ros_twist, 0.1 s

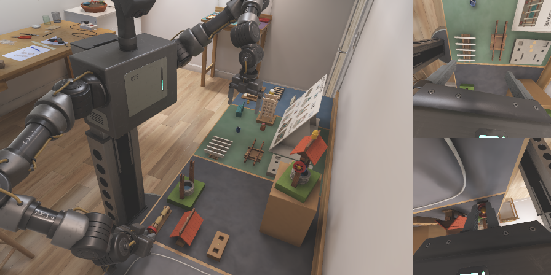R 404 -322 28, -12 71 -70, -99 -17 0, 18. L 420 240 253, 0 0 -100, 100 0 0, 110. Base. Camera 809 -685 823, -41 69 -60, 83 55 6

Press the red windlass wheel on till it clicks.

right_twist: {linear: {x: -0.006, y: 0.023, z: -0.001}, angular: {x: 0.00, y: 0.00, z: 0.00}}
right_gripper: {position: 0.018}
left_twist: {linear: {x: 0.000, y: 0.000, z: 0.000}, angular: {x: 0.00, y: 0.00, z: 0.00}}
left_gripper: {position: 0.110}
cmd_vel: {linear: {x: 0.000, y: 0.000}, angular: {z: 0.00}}
